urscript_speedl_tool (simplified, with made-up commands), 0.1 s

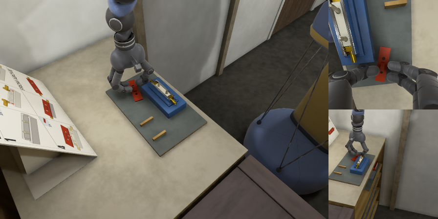R -125 589 564, 0 100 0, -89 0 -46, 18, tips 0 -21 159, 15 19 160, -15 20 161. Base. Camera 1422, -2 79 61, 100 2 0

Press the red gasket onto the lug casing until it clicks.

speedl(in_tool([0.001, -0.003, 0.023, -0.03, -0.02, -0.04]), a=5)
rq_move(225)
set_thumb([0.000, 0.000, 0.000])
set_index([0.000, 0.000, 0.000])
set_middle([0.000, 0.000, 0.000])
set_base([0.000, 0.000, 0.00])
